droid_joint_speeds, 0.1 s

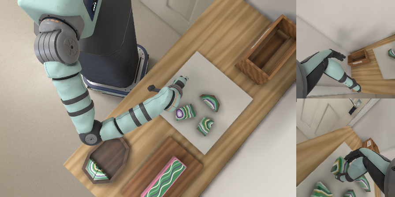R joints 26 55 -30 109 93 -73 -3, 429 -211 78, 0 0 -100, 49 87 0, 41, tips 13 12 105, 17 66 105, 3 66 105. L joints 132 45 -86 86 128 -100 101, 478 15 499, 0 0 -100, -100 0 0, 81, tips 13 10 103, 18 -89 104, 3 -90 105. Torso joints 324. Base. Camera 356 -422 1041, -4 14 -99, 98 21 -1

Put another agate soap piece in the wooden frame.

[0.01, 0.11, 0.04, 0.08, 0.10, -0.03, 0.04, 0.68, 0.000, 0.000, 0.000, 0.000, 0.000, 0.000, 0.000, 0.000, 0.000, 0.00, 0.00, 0.00, 0.00, 0.00, 0.00, 0.00, 0.00, 0.000, 0.000, 0.000, 0.000, 0.000, 0.000, 0.000, 0.000, 0.000, 0.000, 0.000, 0.000, 0.00]
